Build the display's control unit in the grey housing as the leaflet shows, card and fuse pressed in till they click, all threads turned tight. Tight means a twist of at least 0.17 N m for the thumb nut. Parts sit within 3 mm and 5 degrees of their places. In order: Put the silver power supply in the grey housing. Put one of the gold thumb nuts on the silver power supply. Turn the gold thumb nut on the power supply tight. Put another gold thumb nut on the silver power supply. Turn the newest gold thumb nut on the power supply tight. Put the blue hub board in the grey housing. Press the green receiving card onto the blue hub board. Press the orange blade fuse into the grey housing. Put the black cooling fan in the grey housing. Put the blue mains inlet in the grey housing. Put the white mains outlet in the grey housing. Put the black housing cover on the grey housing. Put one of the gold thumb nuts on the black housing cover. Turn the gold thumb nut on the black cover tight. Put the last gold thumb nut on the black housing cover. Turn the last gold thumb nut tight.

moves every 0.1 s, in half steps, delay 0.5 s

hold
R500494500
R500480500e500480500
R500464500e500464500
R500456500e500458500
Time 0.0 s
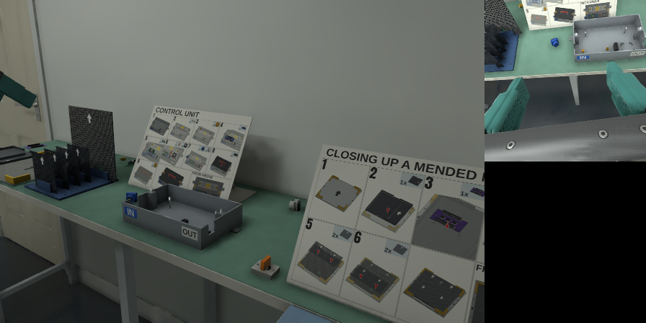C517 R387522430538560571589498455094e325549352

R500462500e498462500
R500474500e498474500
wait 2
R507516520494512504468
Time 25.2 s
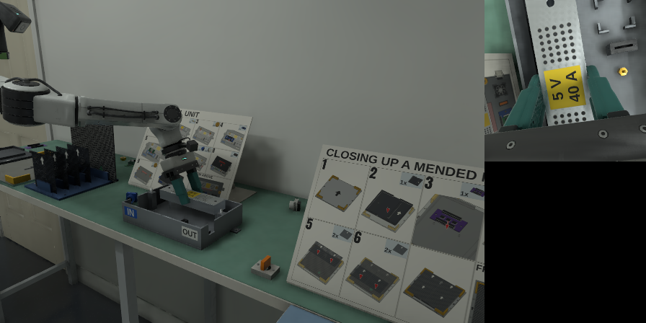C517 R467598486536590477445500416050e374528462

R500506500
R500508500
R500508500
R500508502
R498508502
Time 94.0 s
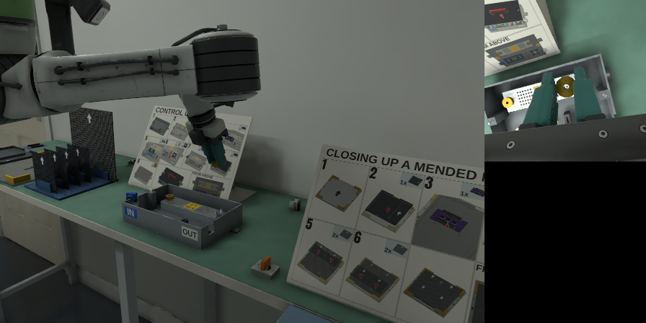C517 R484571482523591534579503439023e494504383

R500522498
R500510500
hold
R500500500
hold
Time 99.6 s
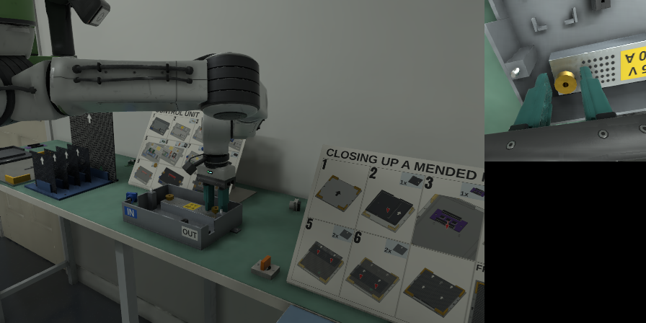C517 R484601475500600500417500555036e495511400

R500500500500546500500
R500500500500592500500
R500500500500610500500
R500500500498612500500
R500500500498612500500
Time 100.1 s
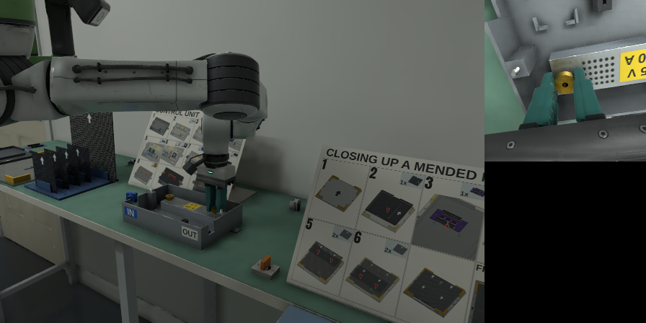C517 R483601475500600500416500554023e495511400

R500500500500612500500
R500500500500612498500
R500500500500612498500
R500500500500612500500
R500500500500612500500e500506500
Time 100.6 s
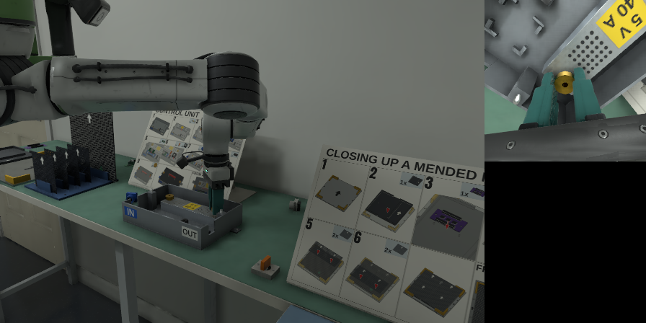C517 R483601475500600500476500597023e495511400

R500500500500610500500
R500500500500610500500
R500500500498612500500
R500500500498612500500
R500500500500612500500
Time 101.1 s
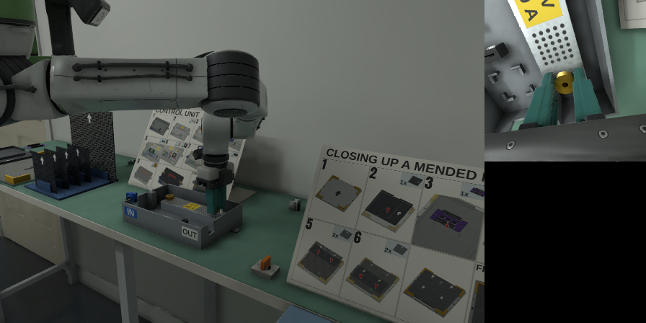C517 R483601475500600500573500569023e495510400

R500500500500612500500
R500500500500612500500
R502500500500612498500
R502500500498612500500
R502500500500612500500
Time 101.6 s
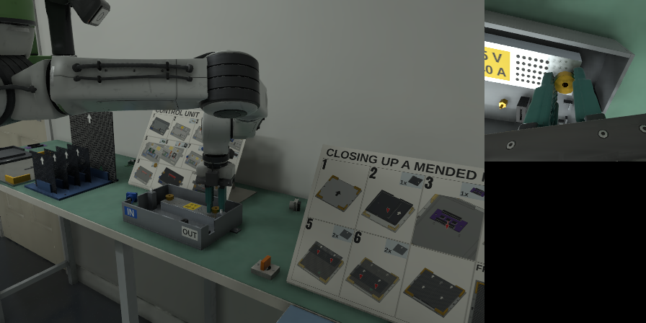C517 R483601475500600500596500472023e495510400

R502500500500612498500
R502500500498604498500
R502500500498564500500
R502500500500524500510
R502500500500504498509
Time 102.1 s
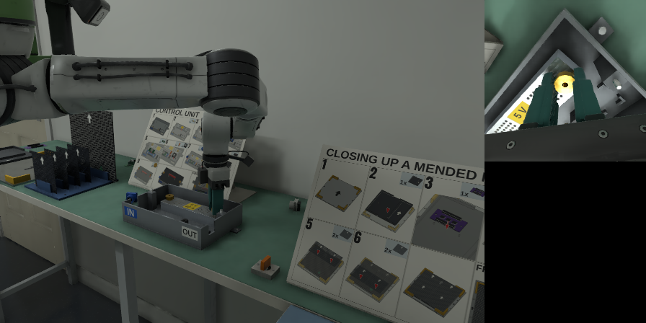C517 R483601475499600500524500403023e495510400

hold
hold
hold
hold
R498500500500492500500
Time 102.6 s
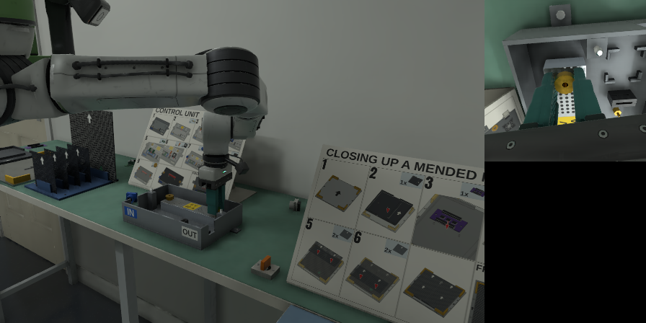C517 R483601475499600500454500411022e495509400

R498500498500452500500
R500498498500412500500
R500498500500392500500
R500500500500388500500
R500500500500388500500
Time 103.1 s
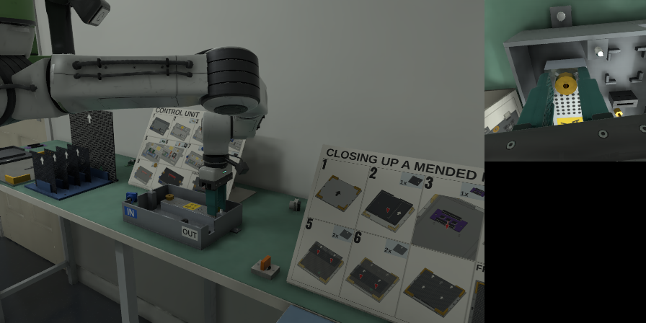C517 R484601475500600500454500411031e495509401

R500498500500390500500
R500498500500390500500
R500500500500388500500
R500500500500388500500
R498500500500388500500
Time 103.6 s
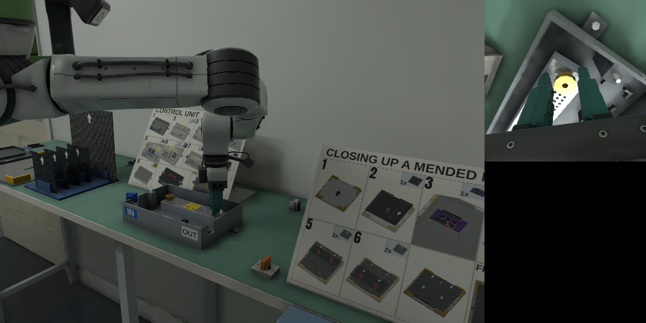C517 R483601475500600500528500404031e495509400

R498500500500388502500
R500498500500388502500
R500498500500390500500
R500500500500390500500
R500500500500388500500
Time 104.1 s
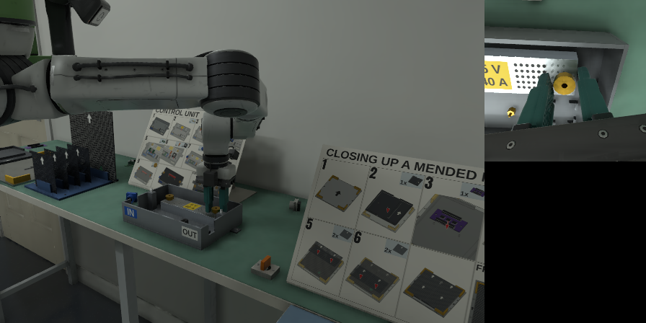C517 R484601475500600500597500476031e495510400

R500500500500388500500
R500498500500388500500
R500500500500388502500
R500500500500388502500
R500500500500388500500
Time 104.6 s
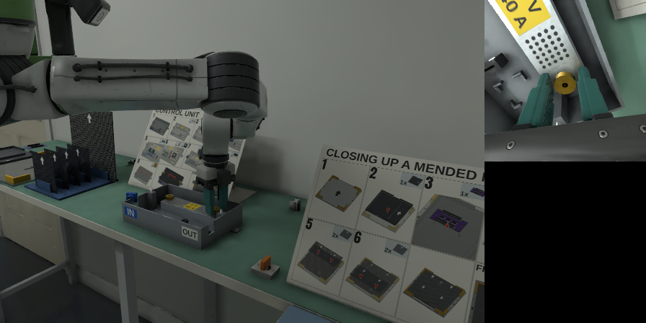C517 R483601475500600499569501572031e495510400

R500498498500390500500
R498498498500396500500
R500500500500434500500
R500500500
hold
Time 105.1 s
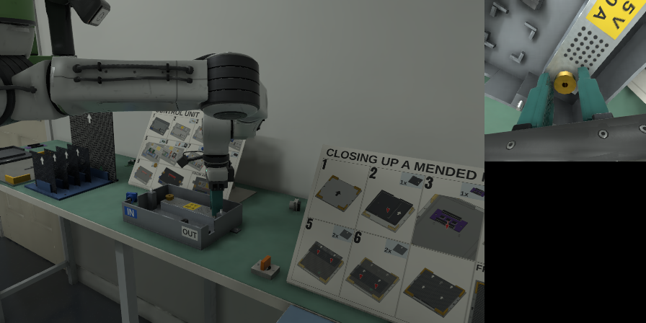C517 R484601475499600500472500596031e495511400

R500498500500500500469
hold
R500500500
hold
hold
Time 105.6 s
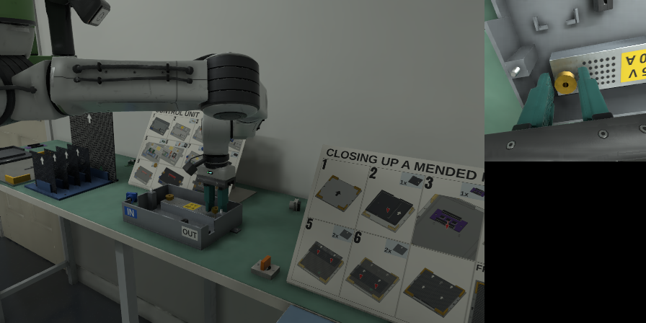C517 R483601475500600500416500554031e495511400

hold
R500500498500508500500
R500500498500546500500
R500500498500588500500
R500500498500608500500
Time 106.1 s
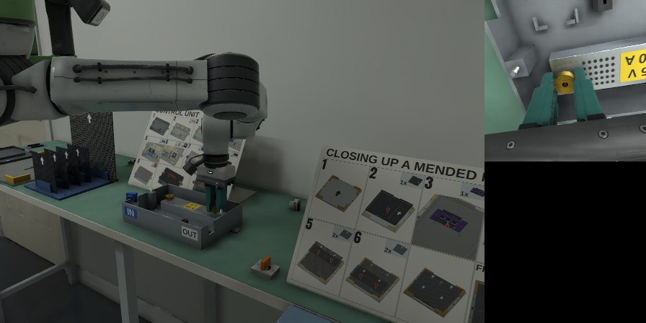C517 R483601475500600500416500554023e495511400

R500500500500612500500
R500500500500614500500
R500500500500612500500
R500500500500612500500
R500500500500612500500
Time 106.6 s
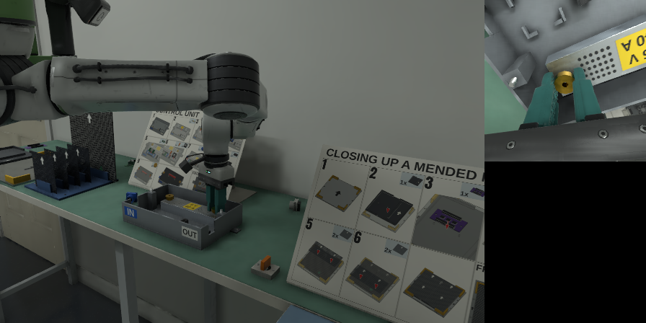C517 R483601475500600500439500579022e495511400

R500500500500612500500
R500500500498612500500
R500500500498612500500e500504502
R500500500500612500500
R500500500500612500500
